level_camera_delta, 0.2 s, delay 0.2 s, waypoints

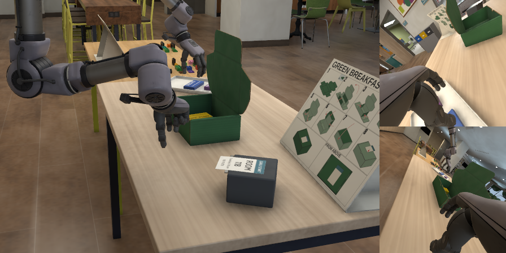R -52 440 1105, 5 98 17, 26 -18 95, 62, tips 15 8 125, 24 85 126, 5 85 126, -11 40 66, -27 37 59. L 16 459 1864, 0 100 -1, -80 0 60, 64, tips 15 -7 124, 24 -86 125, 5 -86 126, -11 -40 66, -27 -38 59. Base. Camera 1345, 0 35 94, 100 -1 0

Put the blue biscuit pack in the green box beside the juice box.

R500500500499500501499t501500500i500499500m500500500r500500500l500500500 L510498573500473501501t500500500i500500500m500500500r500500500l500499500 B501500500
